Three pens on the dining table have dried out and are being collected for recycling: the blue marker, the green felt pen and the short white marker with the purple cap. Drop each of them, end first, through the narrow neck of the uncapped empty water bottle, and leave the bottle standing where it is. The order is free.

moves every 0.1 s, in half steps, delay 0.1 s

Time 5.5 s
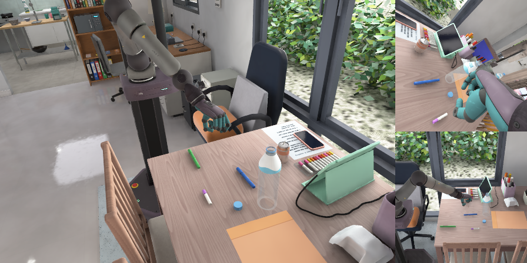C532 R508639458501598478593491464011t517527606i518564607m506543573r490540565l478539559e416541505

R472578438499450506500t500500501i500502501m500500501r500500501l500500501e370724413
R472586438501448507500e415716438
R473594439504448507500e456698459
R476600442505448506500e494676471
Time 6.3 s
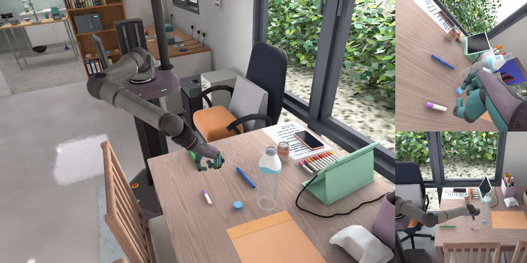C532 R500668437504599483598499519012t517528607i518566608m506543574r490540566l479539560e405600490

R481604458504474502500
R485582473
R490558485
R495536494e517520504
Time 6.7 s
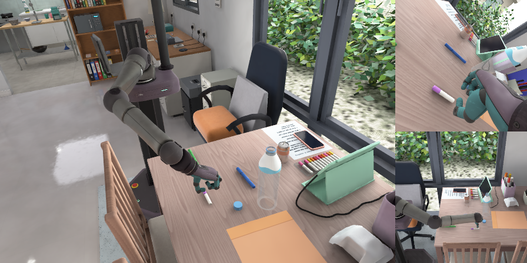C532 R497684431505599487595499533012t517528607i518566608m506543574r490540566l479539560e414611490

R497522497
hold
hold
hold
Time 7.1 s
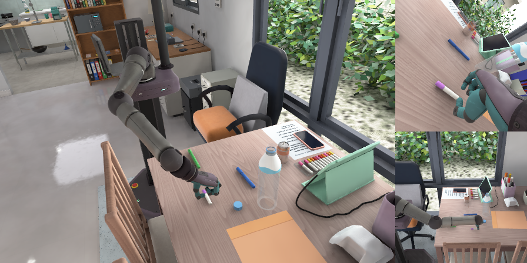C532 R497687430505599486594500533012t517528607i518566608m506543574r490540566l479539560e415614490

hold
R500518503
R500534503
R500548503
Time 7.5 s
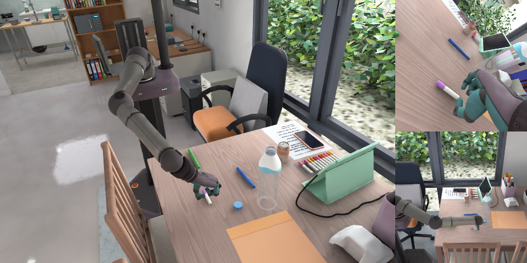C532 R497689431505599486594500533012t517528607i518566608m506543574r490540566l479539560e416615491

R500548500
R500540500
R500534500
R498522501
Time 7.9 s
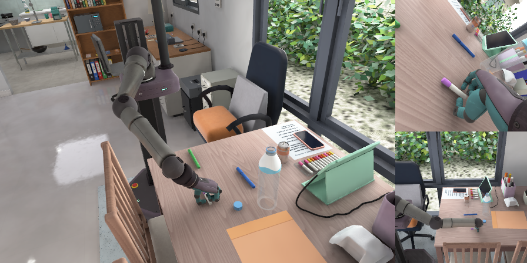C532 R497696431505599487594499533011t517528607i518565607m506543574r490540566l479539560e419618492

R498518501i499501500
Ri499501501
hold
hold
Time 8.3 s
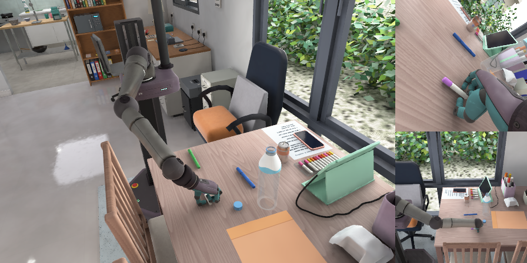C532 R497696431505599486595499533011t517528606i518566606m506543574r490540566l479539560e420619492

R498508501t500504501i500497502
R498504501
R496502501i500496502
R496504501t500503500i500496501
Ri500496501
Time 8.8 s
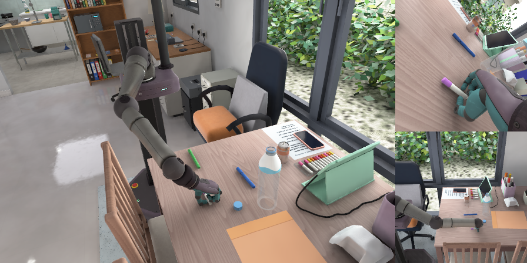C532 R497696431505599487594499533006t517532607i518562607m506543574r490540566l479539560e419618492

Rt500502500i500496501
Rt500497500i500496501
Ri501495500
Ri501495500
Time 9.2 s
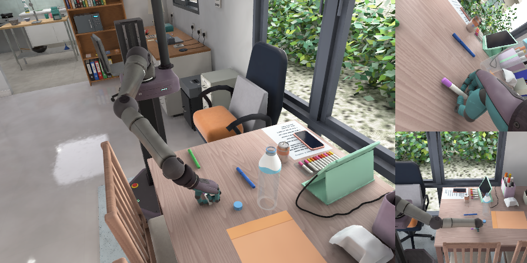C532 R497696431505599486595499533004t517531606i518558608m506543574r490540566l479539560e419618492

Ri501495500
Ri500496501
Rt501502499i499500500
R496500501t501504499i500499499m500500499r500500498l500500499
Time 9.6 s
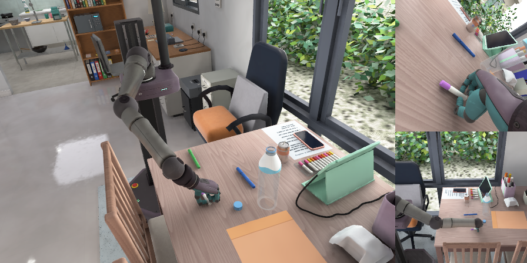C532 R497696431505599486594499533004t517530606i519554608m506543574r490540566l479539560e419618492

R497490500t501507498i501497498m500500497r500500497l500500497
R497470500497500500500t500506498i501495498l501500497
R500444500493500498500t500506498i501493497m500500497r500500497
R501420502485500494500t500503498i501494497m500500497r500500497l501501497e440448493
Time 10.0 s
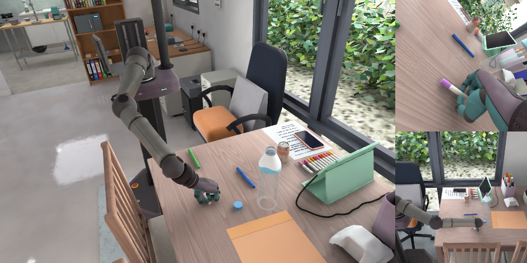C532 R497692430505599485595500533001t518533606i519556608m506543571r490540563l479539557e416616491

R504404505474498490500t500501499i501496498m500500497e421444498
R505398506463498487500m500500497r500500497l500500498e407440504
R509396508456496485500r500501498l500501498e411442509
R512400508455496483500m500501498
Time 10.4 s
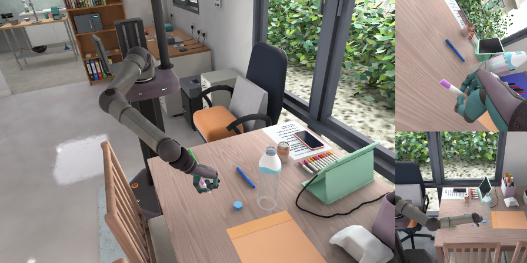C532 R498676430511594468594500534001t518533607i519556608m506543567r490540560l479540554e403607491

R514404507453496481500r500502499
R515408506453496481500
R518412506453496481500l500499501
R522414505453494481500m500500501
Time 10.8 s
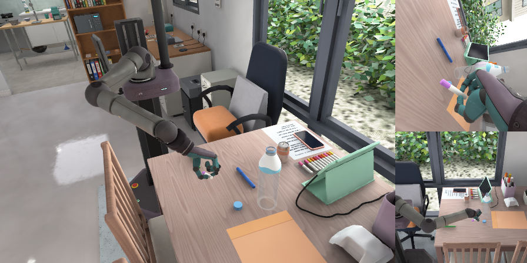C532 R501660430521581446593499536002t518533607i519556608m506544566r490542559l479541553e393600493

R527416504453494481500e471460509
R528418503453492481500e481462505
R533418502453492481500e484464506
R535416502453492481500e494460502
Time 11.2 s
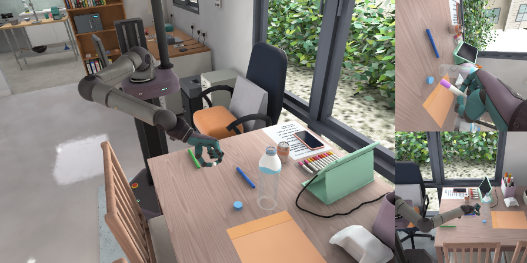C532 R506646430531562428592500540002t518533607i519556608m506544567r490542559l478540554e389594494

R540418501455492480500e504460499
R544418497455492480500e512452495
R551418496457490479500e535424495
R559416496457490479500e545420491
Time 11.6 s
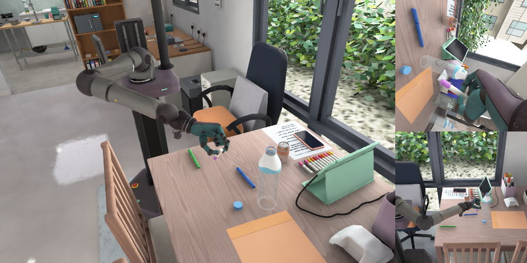C532 R513632428540539417590500544002t518533607i519556608m506544567r490542559l478540554e391587494

R564416496455488477500e551440489
R573416494457490476500e549478488
R580418490457490476500
R595424489458490475500
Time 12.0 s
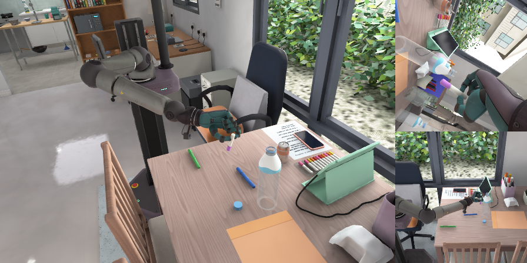C532 R525617427549513414587499549002t518533607i519556608m506544567r490542559l478540554e399581492

R608430486458488475500
R613444486465490477500e601524481
R612466488476492484500i500495497e605524486
R593490490487496490500i501494497m500500499l500501499e592522492
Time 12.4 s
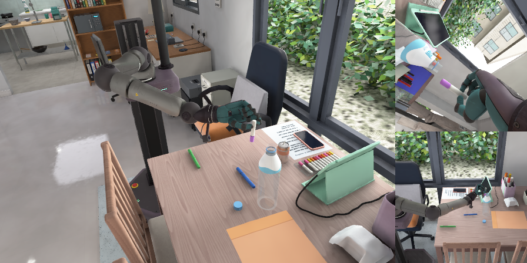C532 R543606425554489416584499554002t518533607i519556608m506544567r490542559l478540554e415586488

R569508492t500503498i501493496m500500498r500500499l500501498
R540518495m500500497r500501498
R517520499t499501499i500495497
R506516501i501496498m500500499
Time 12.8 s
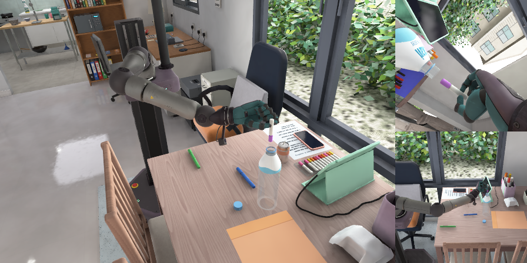C532 R552608423554486417584499555001t518533607i519555608m506544564r490543557l478541552e424589488

Rm500500501r500499501l501500501
Rm500500502
Rr500499502
hold
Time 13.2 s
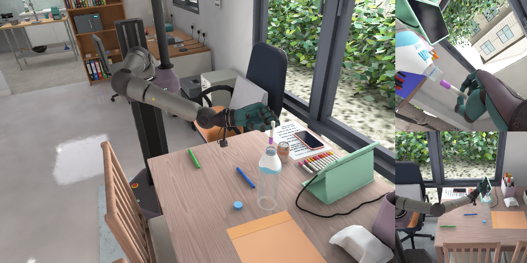C532 R553609423554486417584498555002t517533607i519555608m506544566r490542559l479541553e425590488

hold
hold
R497500503
R495500504
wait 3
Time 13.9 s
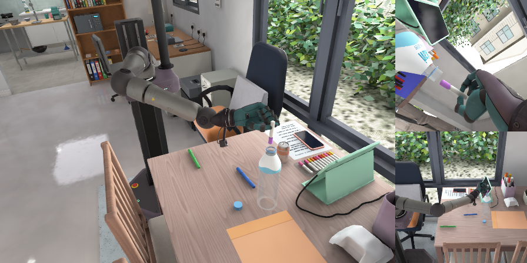C532 R552609424554486417584498555002t517533607i519555608m506544566r490542559l479541553e424590488

R500504503502500493500
R500506503507500489500
R500510503507500489500
R498512501
R498518501502500496500
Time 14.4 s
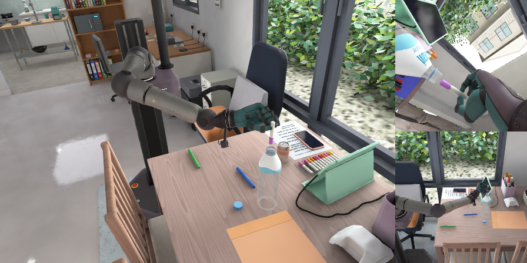C532 R553610424553486417583493555002t517533607i519555608m506544566r490542559l479541553e425592488

R497522503
R498526504
R498524504
R498518501
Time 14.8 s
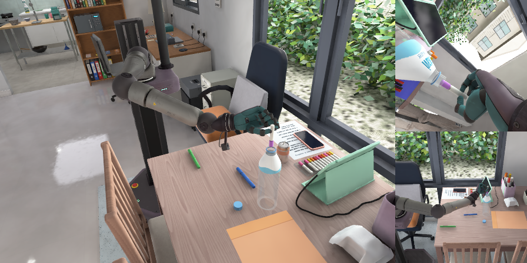C532 R553613424553486417583492555002t517533607i519555608m506544566r490542559l479541553e425595488

R498510501
hold
hold
hold
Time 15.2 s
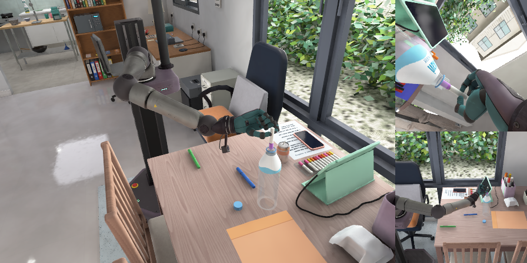C532 R553615424553486417583492555002t517533607i519555608m506544566r490542559l479541553e426595488

R498516501
R498530501
R498540501
R498538501t500501500m500500501
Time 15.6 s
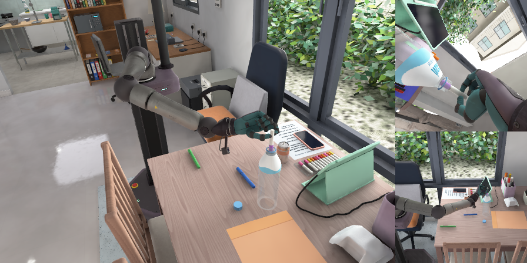C532 R553619424553486417583492555002t517533607i519555608m506544566r490542559l479541553e426597488

R498528501t500501500i500499499m500500501
R498516501t500499500i500501500m500500499
R498508501t500497500i500503500m500500499
Rt500494500i500505500
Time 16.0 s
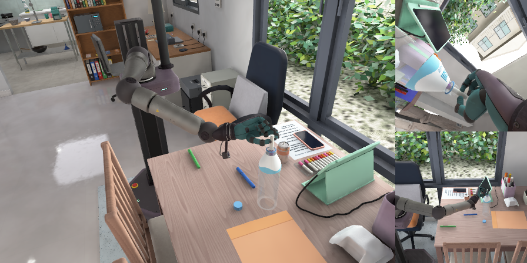C532 R553622424553486417583492555004t517531607i519557608m506544566r490542559l479541553e427599488

Rt500491500i499512499m500499504r500500502l500499502
Rt500496500i498509500m500500506l500500503
Rt500500499m500500506
Ri499500500m500500504r500500502l500500503
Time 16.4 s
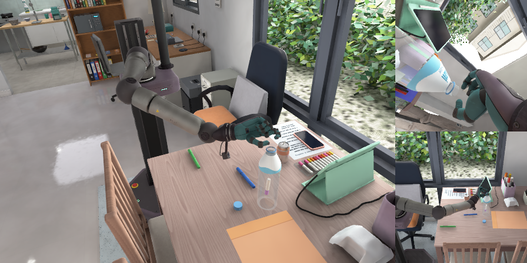C532 R553622424553486417583492555015t517525607i517568608m506544571r490542561l479541556e427599488

R497496505m500500503
R499490514501500502500r499500502e484494500
R498482533507498505500r499500502l500499501
R495478556515496511500
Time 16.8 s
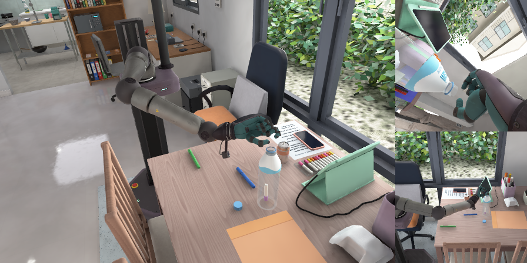C532 R553621426554487417583492555014t517527606i517567608m506544574r490541563l478540558e426599488

R484490575522494518500r500500502l500499501
R476514584530492524500
R468544581534492529500r500499501l501500501e446466501
R470564567538492531500r500499501l501500501
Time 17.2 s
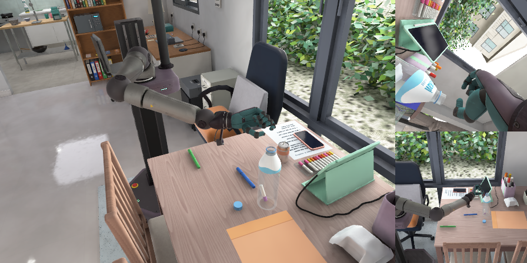C532 R550623437557506418582494556013t517527606i517567608m506544574r490541565l478539559e417594488

R470576551538494531500
R475580536540498532500
R479578528540500532500
R484576521540502532500
